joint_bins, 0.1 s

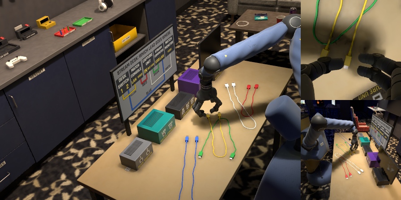R joints 141 26 -122 115 -67 37 107, 656 -100 842, 2 -2 -100, 41 91 -1, 27, tips 0 -26 159, 15 24 160, -15 24 160. Torso joints 301. Base. Camera -437 959 2022, 69 -44 -57, -61 -78 -13

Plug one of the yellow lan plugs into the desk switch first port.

127 128 128 127 128 127 130 46 128 128 128 128 128 128 128 128 128 128 128 128 128
